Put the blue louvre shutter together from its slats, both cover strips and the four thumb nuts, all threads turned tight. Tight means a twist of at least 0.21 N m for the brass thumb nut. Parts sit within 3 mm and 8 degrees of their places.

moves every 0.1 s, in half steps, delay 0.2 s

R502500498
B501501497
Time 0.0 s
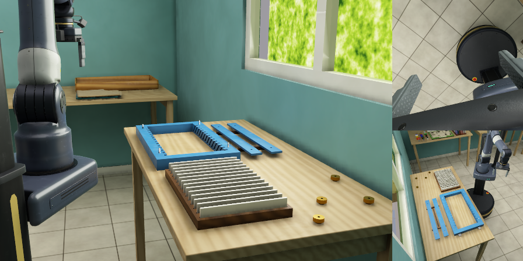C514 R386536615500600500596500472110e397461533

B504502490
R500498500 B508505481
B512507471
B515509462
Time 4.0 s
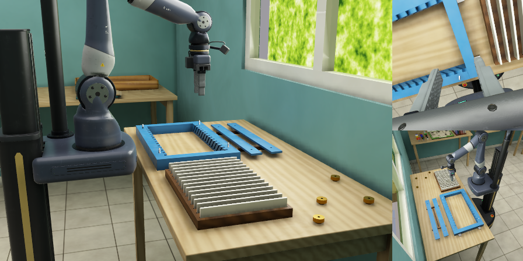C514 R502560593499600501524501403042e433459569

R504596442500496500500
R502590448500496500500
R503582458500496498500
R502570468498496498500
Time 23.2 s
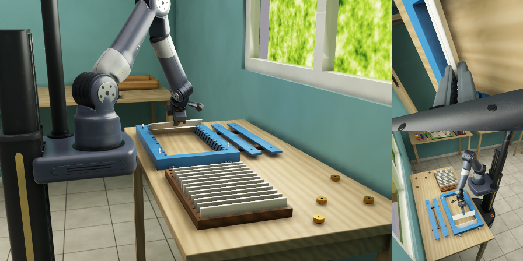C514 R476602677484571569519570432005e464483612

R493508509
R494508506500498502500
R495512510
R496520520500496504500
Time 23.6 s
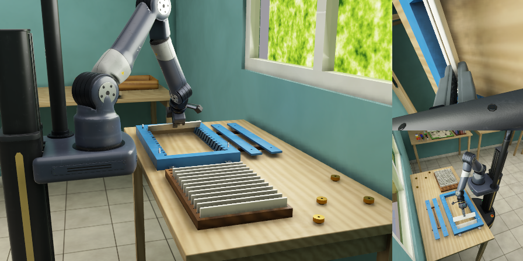C514 R475605680484571569520570432005e464485615

R494526527498496504500
R494530529498496504500
R492528527
R495516514
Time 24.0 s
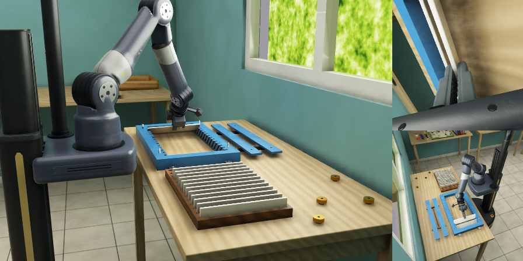C514 R474609685481571568520570432005e466490619

R498504502
R500498498
hold
R498498498500500500510
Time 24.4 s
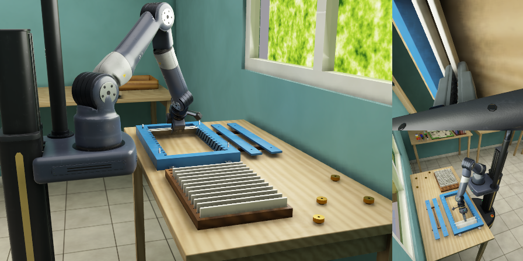C514 R473613689479571567520570432005e466494623

R498498498502500500509
R500498498
hold
hold
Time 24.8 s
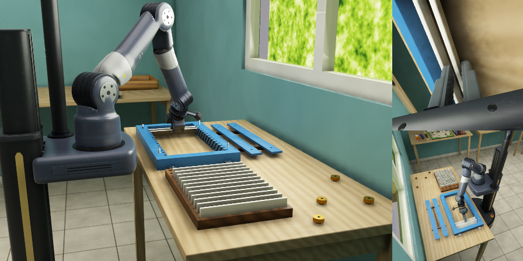C514 R473613689479571568520571432014e466494623

hold
R505482482
R509464461498500500504
R515454439496500498500
R520454422494500496500
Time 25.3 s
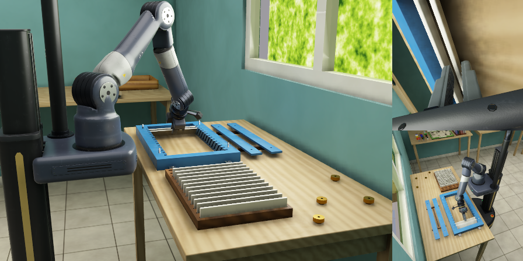C514 R474611686480571568519571432014e466493621

R525460406488500497500
R528468396482500495500
R530476389477500494500
R529480387477500494500
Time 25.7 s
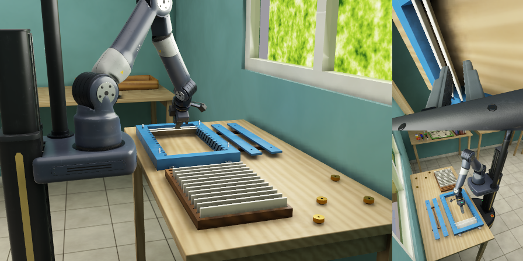C514 R479602669481576563521565427018e466482609

R529484387477500494500
R529486387477500494500
R527488388477500494500
R529488387477500494500
